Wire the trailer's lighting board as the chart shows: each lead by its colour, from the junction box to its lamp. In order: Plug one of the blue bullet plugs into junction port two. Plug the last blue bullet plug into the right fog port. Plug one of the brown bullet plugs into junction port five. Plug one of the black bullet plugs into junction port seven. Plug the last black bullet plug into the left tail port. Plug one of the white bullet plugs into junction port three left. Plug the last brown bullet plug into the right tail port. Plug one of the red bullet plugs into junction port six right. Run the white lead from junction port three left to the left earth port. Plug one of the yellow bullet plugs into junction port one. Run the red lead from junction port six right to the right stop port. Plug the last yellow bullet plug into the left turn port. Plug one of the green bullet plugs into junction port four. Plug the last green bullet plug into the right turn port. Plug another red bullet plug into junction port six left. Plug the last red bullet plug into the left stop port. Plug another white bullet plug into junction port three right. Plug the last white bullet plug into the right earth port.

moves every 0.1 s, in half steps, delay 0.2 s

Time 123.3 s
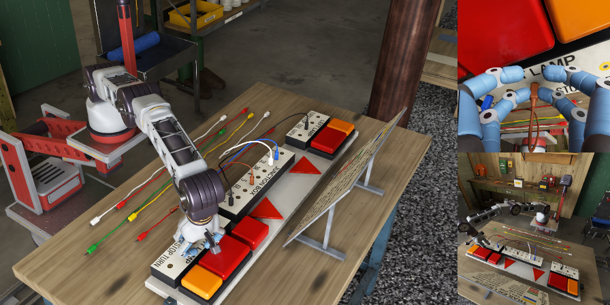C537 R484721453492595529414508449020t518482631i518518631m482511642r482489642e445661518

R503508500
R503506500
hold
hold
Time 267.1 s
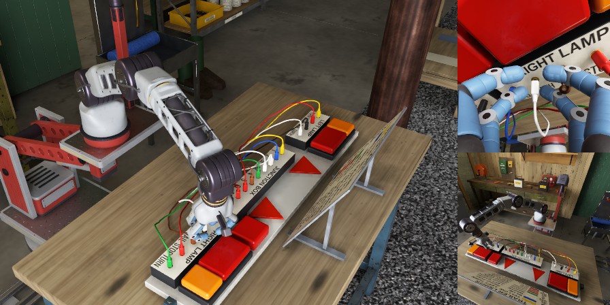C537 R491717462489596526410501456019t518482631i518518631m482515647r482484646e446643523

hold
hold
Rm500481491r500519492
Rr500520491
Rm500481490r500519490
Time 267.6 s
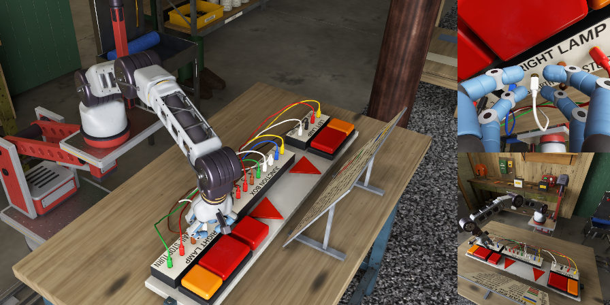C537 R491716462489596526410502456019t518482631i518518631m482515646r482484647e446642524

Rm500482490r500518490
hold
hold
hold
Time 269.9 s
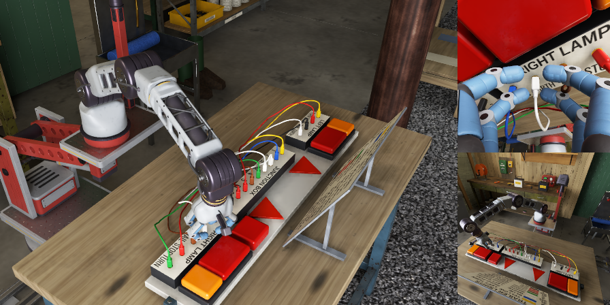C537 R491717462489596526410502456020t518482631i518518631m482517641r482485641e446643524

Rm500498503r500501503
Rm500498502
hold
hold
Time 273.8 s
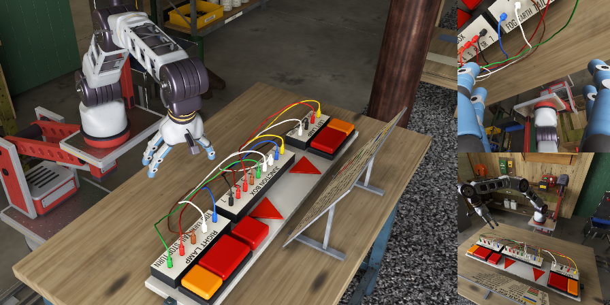C537 R474670473489596526410502456126t518426646i518574646m482574646r482426647e432617538

done
